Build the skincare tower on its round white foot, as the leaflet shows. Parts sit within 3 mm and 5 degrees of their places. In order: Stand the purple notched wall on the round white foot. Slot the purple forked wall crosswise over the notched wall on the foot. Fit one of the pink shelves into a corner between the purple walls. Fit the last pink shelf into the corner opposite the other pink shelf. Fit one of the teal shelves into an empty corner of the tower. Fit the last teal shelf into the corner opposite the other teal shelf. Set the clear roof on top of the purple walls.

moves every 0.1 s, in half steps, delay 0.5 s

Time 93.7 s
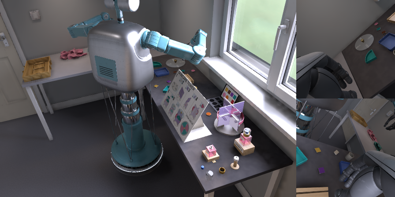C536 R551720685499600500406499534015t515532624i522563626m504562626e561678608 L418696764500600500407500464016t515469624i521438626m504437625e339658715

B513521511
B508514507
B504507504
hold
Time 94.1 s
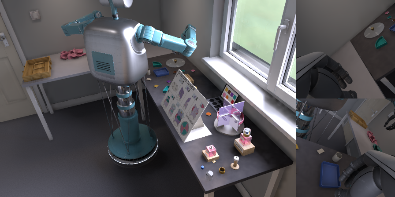C536 R537720713499600500404499528015t515532624i522563626m504562626e552678638 L398696783500600500410500457016t515469624i521438626m504437625e322658729

hold
hold
hold
hold
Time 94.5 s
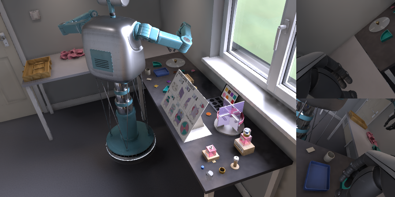C536 R530720725499600500403499525015t515532624i522563626m504562626e546678652 L389696790500600500411500454016t515469624i521438626m504437625e314659735

R495504507500510500500t500496500i499503500m500503500
R488506515500524500500
R480510526500538500500
R475512534500548500500
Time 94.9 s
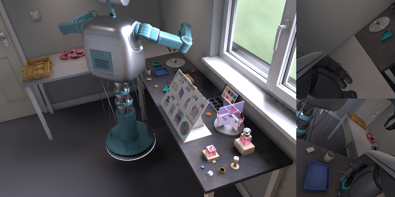C536 R531720724499600500403499525015t515532624i522563626m504562626e546678653 L389696790500600500411500454016t515469624i521438626m504437625e313658735

R470516538500554500500
R470516541500556500500
R468516542500556500500
R468516542502558499500
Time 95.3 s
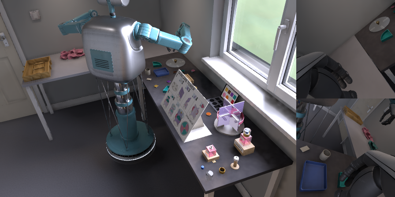C536 R529721727499600500407499536021t515529624i521565626m504564626e546679652 L389696790500600500411500454016t515469624i521438626m504437625e313658735

R470516541502558499500
R470514541500558500500
R468518542500558500500
R468520542500558500500
